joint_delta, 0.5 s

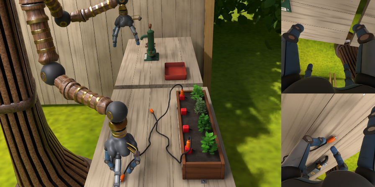R joints 81 7 -23 82 2 -88 144, 327 -678 846, 0 0 -100, -92 38 0, 30, tips 0 -24 179, 146 0 157, 0 25 179, -146 0 158. L joints 67 32 -73 102 32 -109 140, 610 367 1065, 0 0 -100, 57 -82 0, 195, tips 0 110 179, 110 0 179, 0 -110 179, -110 0 179. Torso joints 646. Base. Camera 161 -1708 1731, 22 86 -46, 96 -28 -6

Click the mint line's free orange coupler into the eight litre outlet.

R542508469476509521566501i500500500m500500500r500500500 L500500500500500500500500 B500500500
